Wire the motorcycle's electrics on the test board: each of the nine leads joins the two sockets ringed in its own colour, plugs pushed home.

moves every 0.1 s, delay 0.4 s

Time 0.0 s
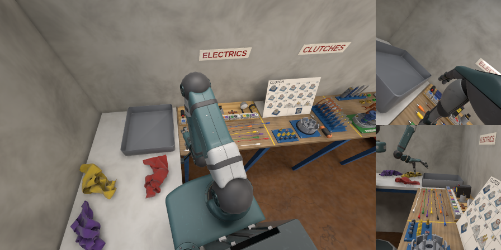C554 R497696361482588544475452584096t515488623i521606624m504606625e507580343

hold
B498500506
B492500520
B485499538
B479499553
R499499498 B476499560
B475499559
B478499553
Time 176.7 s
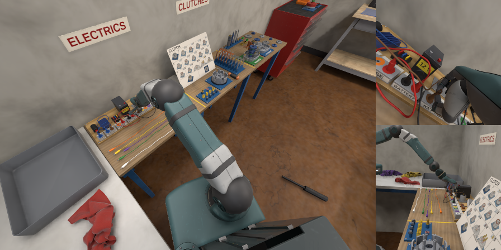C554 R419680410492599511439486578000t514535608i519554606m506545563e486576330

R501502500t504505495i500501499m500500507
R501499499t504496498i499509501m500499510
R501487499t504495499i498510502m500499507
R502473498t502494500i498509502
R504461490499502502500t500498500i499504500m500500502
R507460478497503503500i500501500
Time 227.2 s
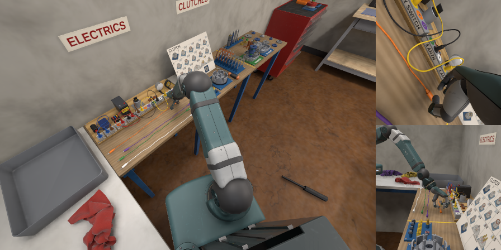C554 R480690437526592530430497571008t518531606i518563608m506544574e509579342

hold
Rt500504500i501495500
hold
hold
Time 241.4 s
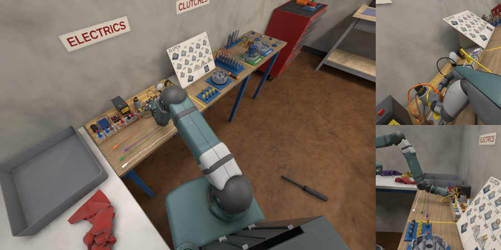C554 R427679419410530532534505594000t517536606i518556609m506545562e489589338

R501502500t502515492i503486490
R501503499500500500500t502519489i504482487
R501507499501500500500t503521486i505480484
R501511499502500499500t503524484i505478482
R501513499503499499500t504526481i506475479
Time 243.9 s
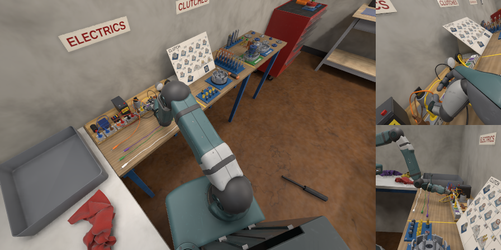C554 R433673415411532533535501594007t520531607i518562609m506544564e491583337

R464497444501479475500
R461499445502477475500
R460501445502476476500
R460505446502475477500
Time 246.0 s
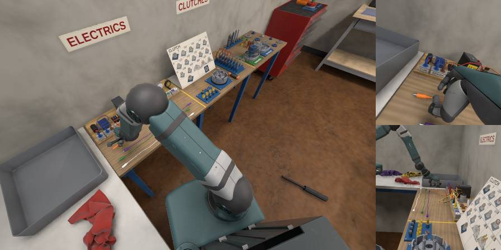C554 R401684350466593484450496587008t518531606i518563608m506544574e475564308

R499508499
hold
R501502500
hold
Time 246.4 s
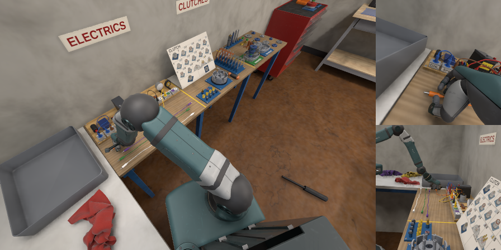C554 R395694348467593483447497585008t518531606i518563608m506544574e470573309

Rt499504501i500495500
hold
hold
Ri500495500
Rt500501499i501497498
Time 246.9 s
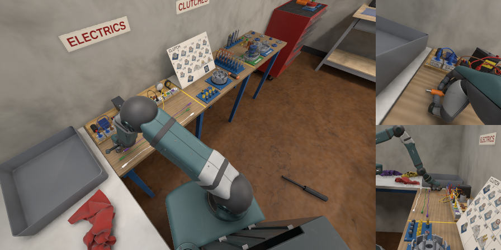C554 R394696348467593483447496585007t518531606i518563608m506544574e469574309

Rt500509495i502490494m500500498
Rt502516490i504484489m500500497
Rt502518489i504484489m500500497
Rt502519489i504483490m500500497
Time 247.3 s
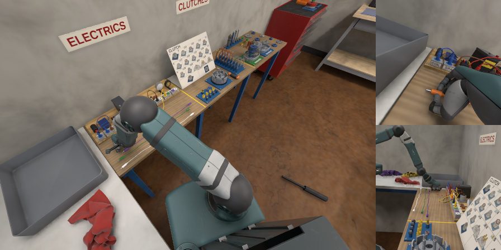C554 R394696348467593483447496585002t518534606i518559608m506544574e469574309

Rt501517491i503484491m500500497
Rt500513493i502487493m500500497
Rt500515491i503485491m500500497
Rt501518489i503483489m500500497
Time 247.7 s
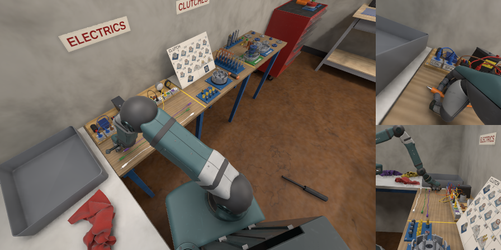C554 R394696347467593483447496585000t519536605i519556606m506544571e469574309

Rt501519488m500500497
R500499500m500500497
R500488500501499500500
R501474501504496500500t501517490i503484490m500501498
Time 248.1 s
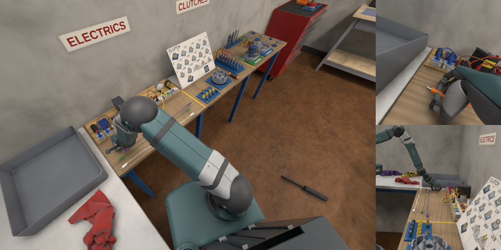C554 R394696348467593483447496585000t519536605i521556607m506544568e469574309

R502464502512489499500t501513493i503488493m500501498
R503460502521483498500t500509495i501491495m500501498
R503460503527479497500t500507496i501492496
R503463504531478496500t500509495
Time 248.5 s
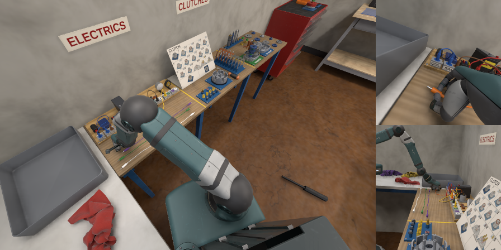C554 R394694348467593483446496584000t519536605i519556607m506544564e470573309

R503467506532479496500t500508495
R503470508533481495500t501510495i502491495m500500501
R505475515534483494500t501512493i502489493
R506482522536486493500t501509496i502492496
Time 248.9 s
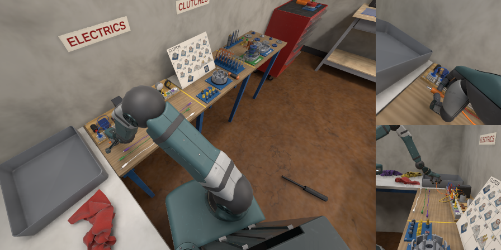C554 R396678350471596503428476566000t519536606i519556607m506545562e476562305

R504492528536488493500t501510495i501491495
R501500532536490492500t501513493i499489494
R497505534535492492500t501515491i500487492
R493506535533494492500t502516490i501485491
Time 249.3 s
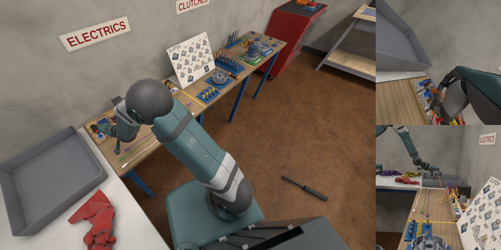C554 R397664355473587542412460525000t519536606i520556607m506545562e480556303

R491507535526497493500t503518488i501484489
R490507534518499495500t502516490i501485491
R491506529509501498500t502518489i503484490
R492504522503501500500t502519488i504483489
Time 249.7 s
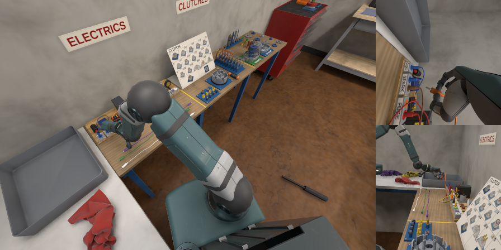C554 R398661370473558577406468491000t518536606i521556607m506545563e478562308

R496501511
R499500503500500500500t501515491i503486492m500500499
Rt501511494i502490494m500501498
Rt500508496i501493496m500501499
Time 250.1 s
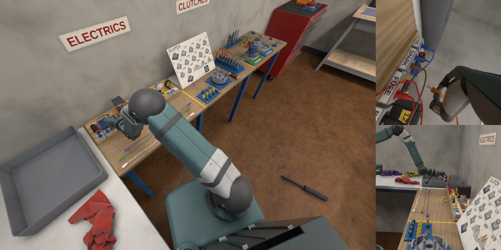C554 R394664384475536590404480481000t519536605i519556607m506545563e474573315

hold
Rm500500501
hold
hold
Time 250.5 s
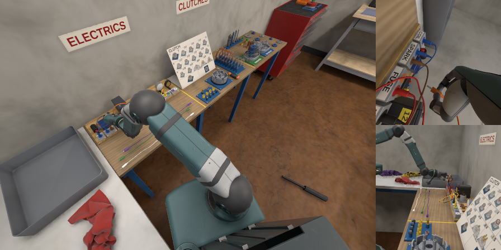C554 R393664387476535590404480482000t519536605i519556607m506545562e473575316

R501506500499500500500
R501512499498500500500
R501518499497500500500
R501520499496501499500
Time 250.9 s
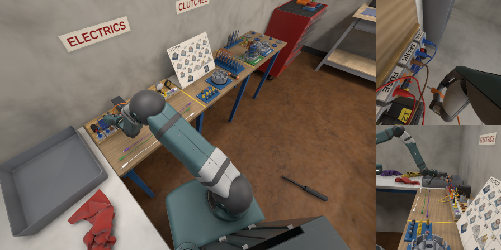C554 R393664387476535590404480482000t519536606i519557607m506546562e473575316

R501519500497501499500
R501517500497500500500t500509496i502490495
R501514500498500500500
R501510500499500500500
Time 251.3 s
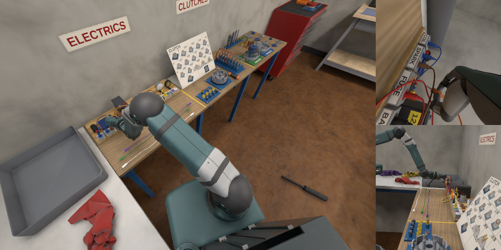C554 R393670387476539589404479483000t519536606i519557607m506546562e472577317

R500505500499500500500
hold
hold
hold
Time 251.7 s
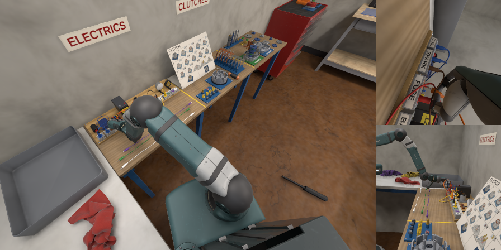C554 R393677387477542588403479485000t519536606i519556608m506546562e471582318

hold
R500500499498500496500
R499501499497499493500
R499503499498499494500
R499506500
R500506500t500511494i502490494
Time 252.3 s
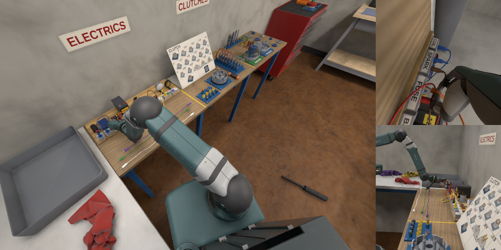C554 R393678387477543588403479485000t519536606i519556608m506546562e470583318

Rt501513493i503488493
Rt501515492i503486491
Rt502517490i504484490
Rt502519489i504482488
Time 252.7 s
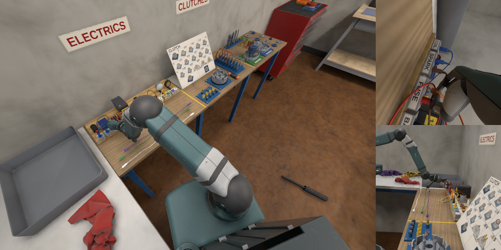C554 R393679387479547586402485485000t519535606i519556608m506546562e470581318

Rt502520487i504481486
Rt502521487
Ri504480486
R500503500499500500500t502520488i504481487
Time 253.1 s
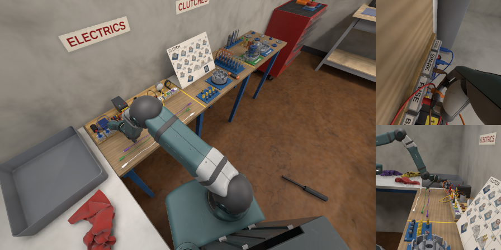C554 R393679387479547586402485485000t518536606i519556608m506546562e470582318

R500503499496501499500t502518489i504482488
R499502498493501498500
R499501497492502498500t502517490i504483489
R499501496491502498500t502516490i503484489
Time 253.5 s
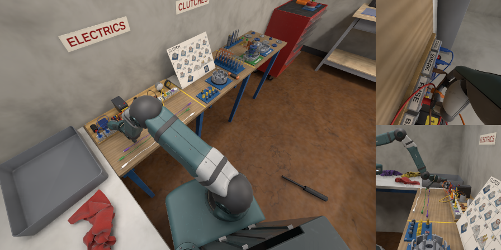C554 R393679387479547586402485485000t518536606i519556608m506546562e470582318

R499501497491502498500
R499502499492503499500i504484490
R500503500495502500500t503516491i503484490
R500504499
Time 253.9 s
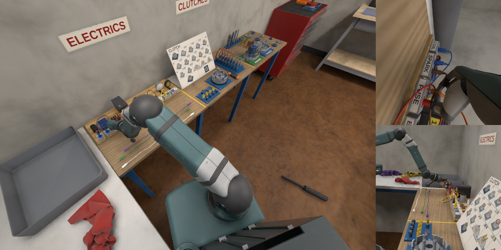C554 R392679386482555582402485488000t517536607i518556609m506546562e471580317

R500505499
R500505499499500499500
R500504500
hold
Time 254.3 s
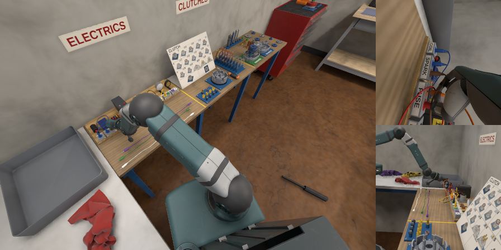C554 R392680385485563576401485493000t516536607i518556609m506546562e471578317

R500503500500500500500
hold
Ri503485490
hold
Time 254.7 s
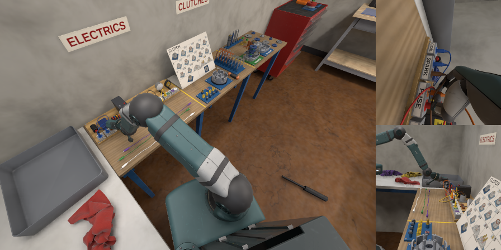C554 R392681385485564575401485493000t516535607i518556609m506546562e471579317

R500500500
hold
R500501500
R500501500
R500500500
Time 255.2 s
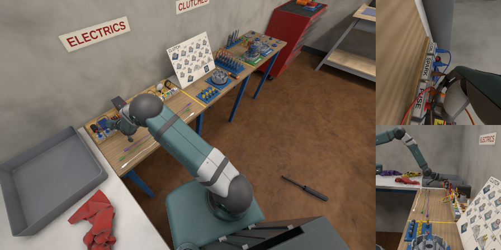C554 R392681385485564575401485493000t516535607i519556609m506546562e471579317

hold
hold
hold
hold
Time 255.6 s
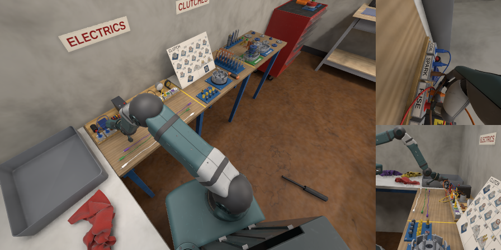C554 R392681385485564575401485493001t516535607i519556609m506546562e471578317

Rt503514492i502487491m500499502
Rt502506496i501496496m500498506
Rt501498499i499504498m500499507
Rt501495500i499507499m500498508
Rt501495501i499508500m500500507
Rt501496500i499506500m500500502
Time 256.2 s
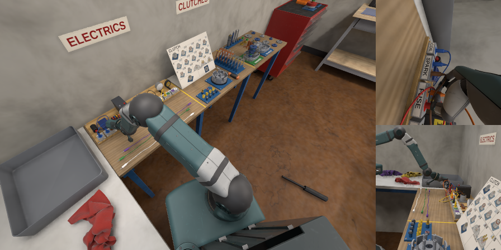C554 R392681385485564575401485493000t516535607i519556609m506545563e471578317

Ri499502500m500501503
Rt500498499i499499500
R500498501i500499500m500500502
R500496501t500499500i500499500
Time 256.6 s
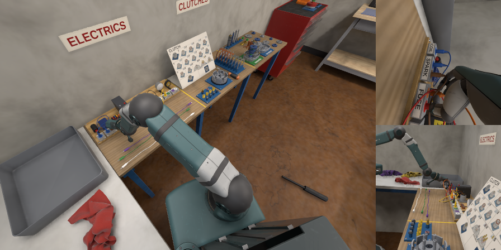C554 R392681385485564575401485493007t518531607i518563608m506543573e472578317

R500492502494503502500
R500490503484509505500t500501500
R500491503476514507500
R501496502473517508500
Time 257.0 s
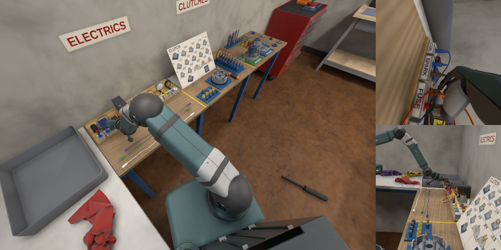C554 R392680385485564575401486493009t518529606i518564608m506544574e472578317

R500500501472519508500
R500501501472520508500
R500502501474520507500
R501502501477519506500m499500500
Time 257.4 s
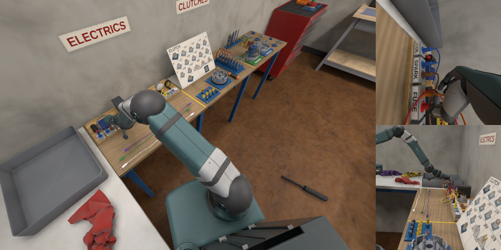C554 R392678385489581558403478513009t518530606i518564608m506544574e473575316

R501502500482516504500
R501502500487512503500
R500502500492508502500m500500501
hold
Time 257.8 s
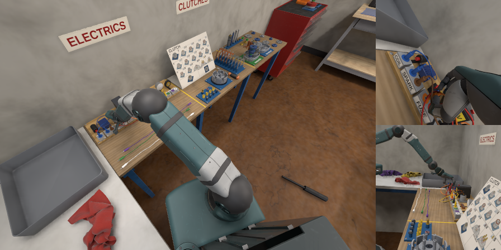C554 R392679385491596525415480549008t518530606i518563608m506544574e474575318

R500501500
R500501500500500500500
hold
Rm500499502
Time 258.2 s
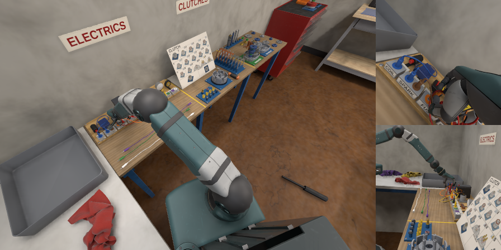C554 R393679384489599509425486564008t518530606i518563608m506544574e475576319

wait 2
R501501501t500504500i501495500m500500501
R502501502m500501500
Rt500504500i501495500
R501501500i500495500
Rt500502500i500495500
Rt500500501i501495500
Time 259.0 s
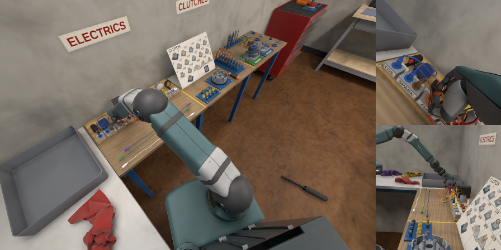C554 R393679384490599509425486564005t518532606i518562608m506543574e475576319

Rt500497500i501494499
Rt500502499i500496498
Rt500504498i500496497m500500499
Rm500500498
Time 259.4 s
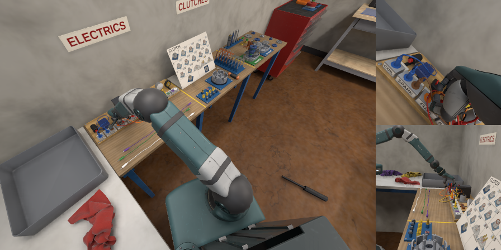C554 R393679385490599509425486565001t518534606i518557609m506543574e475576319

Rt501505498i501496498
Rt500505498m500500498
Rt500506497i501495497m500500498
Ri501494497
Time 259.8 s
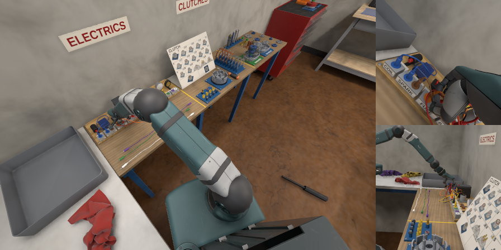C554 R393679385490599509425486565001t518534606i519555608m506544574e475576319

Rt500507497i501493497
Ri501493496m500500499
Rt501508496i502492496
Rt501509496m500500499
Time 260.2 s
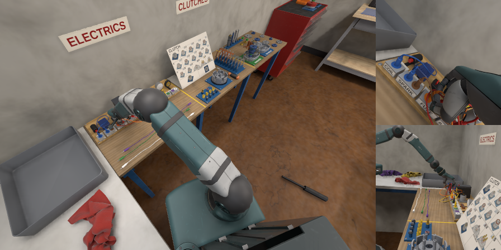C554 R393679384490599509425486565000t518534606i519555608m506544571e475576319

Rt501510495i502491495
Rm500500499
Rt501511495i501490494
Rt501512494m500500499
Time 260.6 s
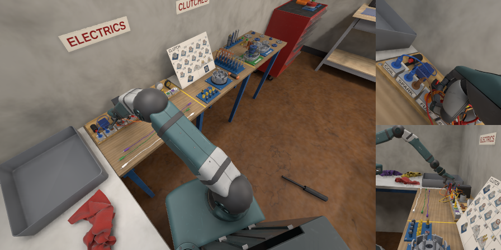C554 R393679384490599509425486565001t518534606i519555608m506544570e475576319

Ri499489493
hold
Rt502513493m500500499
hold
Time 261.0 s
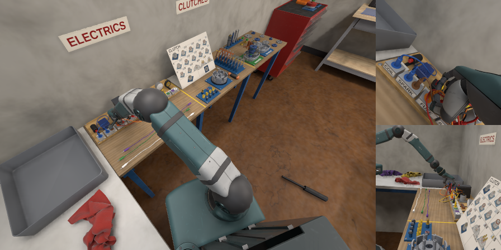C554 R393679384490599509425486565001t518534607i524555609m506544570e475576319

Rt503514492i496488492
hold
R501504500t503515491i497486491m500500499
R501506500t503516491i502485490
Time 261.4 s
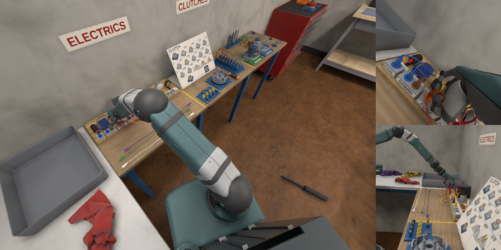C554 R393679384490599509425486565000t516534607i525555608m506544569e475576319

R502509500500500500500
R502512500
R502514500t502517491i503484490m500500499
R501514499
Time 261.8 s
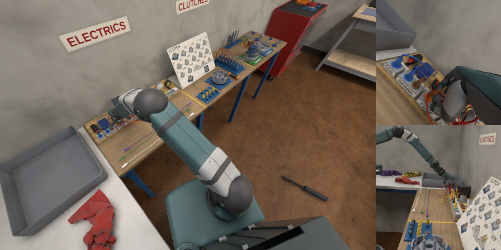C554 R393679384489599510425486565000t517535606i519555608m506544568e475576319

R500510496t503511494i503486492
R500507496
R499507495t503512493i503486492
Rt503513492i503485491m500500499
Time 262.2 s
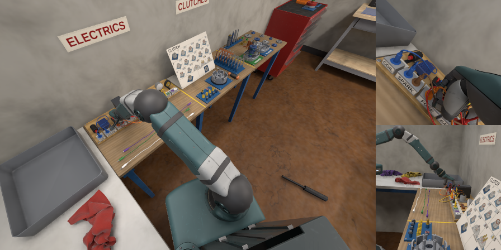C554 R394682385489599509425486565000t517542603i520552605m506544567e474577319

R499503496i503484490
R499499496t504514491i504483490
R499498496t504515490i504483489
Rt504517489i504482487
